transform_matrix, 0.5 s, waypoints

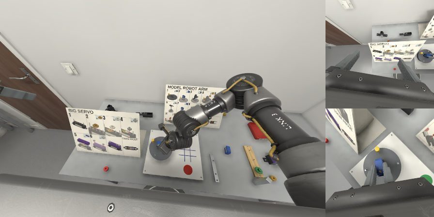R 367 37 127, 24 40 -88, 86 -51 0, 19. L 334 470 522, 53 7 -84, -22 -95 -22, 110. Base. Head 5 50. Camera 127 7 727, 64 6 -77, 9 -100 0
right matrix: 0.452 0.859 0.240 0.367 0.759 -0.511 0.402 0.037 0.469 0.001 -0.883 0.127; gripper: 0.019
left matrix: 0.817 -0.217 0.534 0.334 -0.299 -0.952 0.070 0.470 0.493 -0.216 -0.843 0.522; gripper: 0.110
base: 0.000 0.000 0.000
head: 0.089 0.873

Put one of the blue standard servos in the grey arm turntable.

right matrix: 0.452 0.859 0.240 0.367 0.759 -0.511 0.403 0.035 0.469 0.001 -0.883 0.117; gripper: 0.000
left matrix: 0.817 -0.217 0.534 0.334 -0.299 -0.952 0.070 0.470 0.493 -0.217 -0.842 0.522
